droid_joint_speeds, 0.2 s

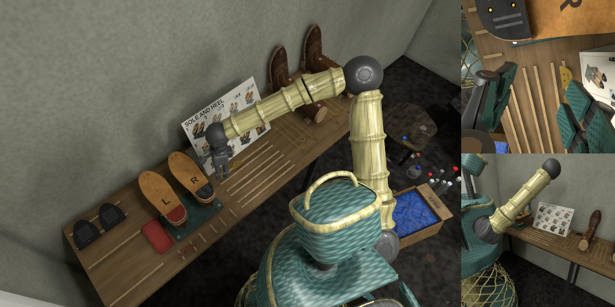R joints 134 13 63 114 -53 -63 -1, 547 127 216, 0 1 -100, 99 -14 0, 58. Torso joints 613. Base. Camera -57 279 1299, 51 -17 -84, -35 -94 -3

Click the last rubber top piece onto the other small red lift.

[0.05, 0.20, -0.32, 0.02, -0.01, 0.12, 0.38, 0.48, 0.004, 0.000, 0.000, 0.00]
